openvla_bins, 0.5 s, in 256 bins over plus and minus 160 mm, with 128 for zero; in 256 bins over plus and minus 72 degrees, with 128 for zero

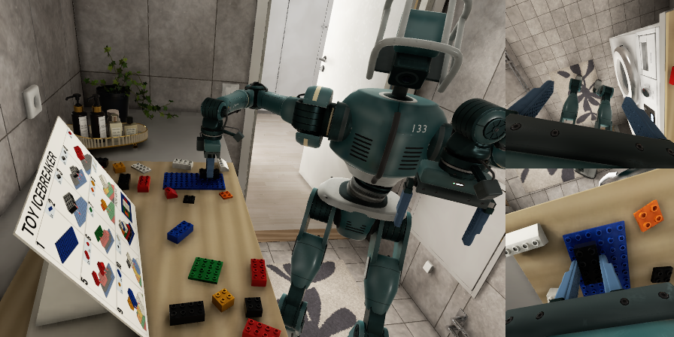R -140 8 1087, -12 88 45, 18 47 -87, 30. L 333 110 620, -12 88 45, -94 -24 23, 110. Base. Camera 562, 12 -88 -45

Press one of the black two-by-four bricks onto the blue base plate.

127 136 132 128 128 127 51 128 128 128 128 128 128 255 128 128 128
